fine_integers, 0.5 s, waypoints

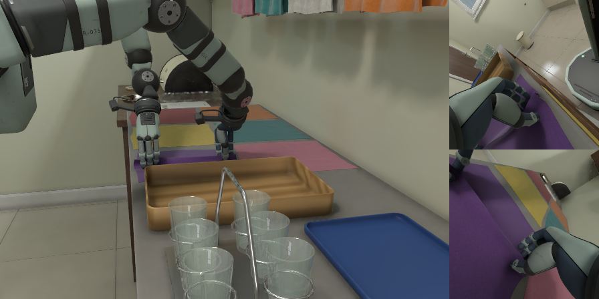R 539 88 13, 1 -1 -100, 9 100 -1, 18, tips 13 21 105, 17 56 105, 3 46 105, -10 44 102. L 350 109 13, 0 0 -100, 10 99 0, 24, tips 12 -15 105, 18 -60 105, 3 -44 106, -10 -42 103. Base. Camera 244 -876 342, 28 91 -29, 95 -30 0
53899,8790,1260,1481,31286,-150,1822,1272,2050,10495,1737,5627,10514,336,4636,10539,-1012,4426,10213,34990,10915,1284,-1594,-31371,64,2412,1212,-1549,10510,1753,-6003,10498,331,-4439,10564,-1046,-4219,10258,0,0,0

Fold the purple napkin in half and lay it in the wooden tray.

53910,8861,914,1481,31311,-142,749,1268,2196,10427,1732,4763,10538,335,3723,10559,-1015,3781,10220,34961,10952,998,-1594,-31338,124,34,1536,-4862,9378,1754,-4537,10099,424,-3402,10086,-1052,-4621,10168,-17,-7,2
